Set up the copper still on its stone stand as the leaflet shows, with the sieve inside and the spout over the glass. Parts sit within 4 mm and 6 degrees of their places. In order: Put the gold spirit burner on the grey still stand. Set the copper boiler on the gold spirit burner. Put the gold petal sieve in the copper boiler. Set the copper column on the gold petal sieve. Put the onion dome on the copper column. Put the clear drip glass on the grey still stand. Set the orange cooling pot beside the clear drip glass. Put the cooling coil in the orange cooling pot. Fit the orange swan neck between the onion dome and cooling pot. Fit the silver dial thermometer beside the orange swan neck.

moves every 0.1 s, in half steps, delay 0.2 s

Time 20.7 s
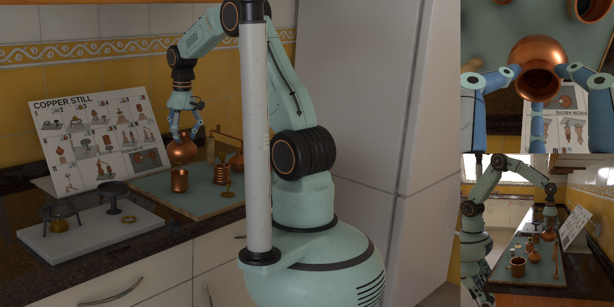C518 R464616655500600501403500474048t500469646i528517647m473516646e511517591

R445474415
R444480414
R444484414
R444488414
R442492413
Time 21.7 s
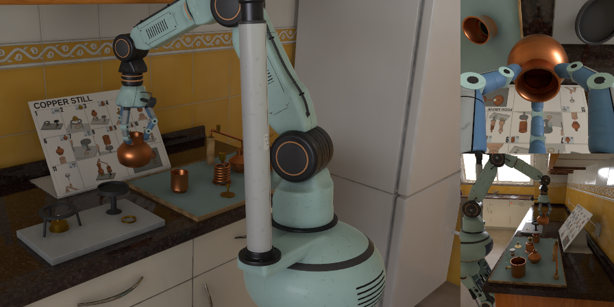C518 R434605609501600501403501474048t500469646i528517646m473516646e505510570

R442500415i473481486
R442500413497500503500
R442502413
R442502413
R442502413
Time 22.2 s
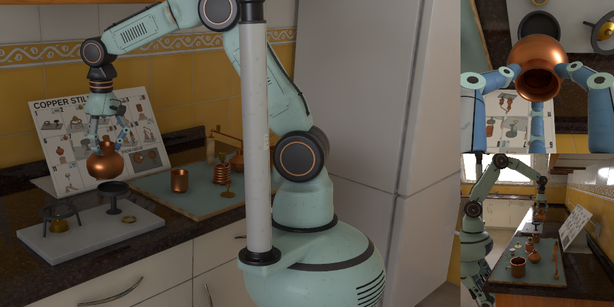C518 R418606585500600501403501474048t500469646i528516647m473516646e497513563

R442504413
R444510414
R448520421
R463528446
R478532468
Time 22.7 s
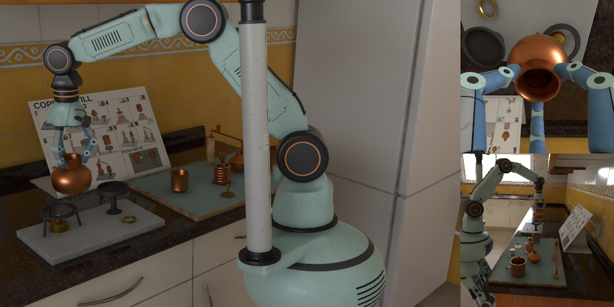C518 R403608561500600500403500474048t500469646i528516647m473516646e486520555

R491520489
hold
hold
hold
hold
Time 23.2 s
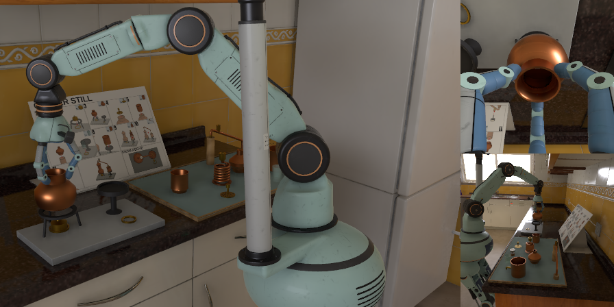C518 R397614552500600500403500474048t500469646i528516647m473516646e480524552

R500498500499500499500
R501502501
R503506503
R504510501499500499500
R503510500
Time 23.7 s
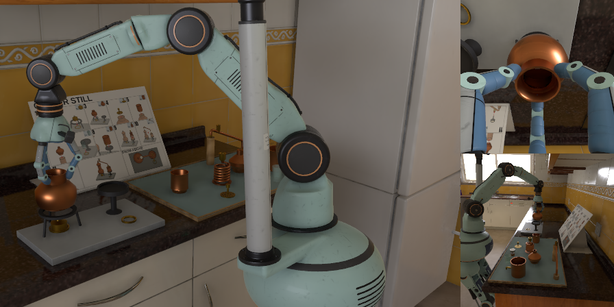C518 R397614553500600499403500474048t500469646i528516647m473516646e480524552

R500510500
R500512500
R500514500
R500512500
hold
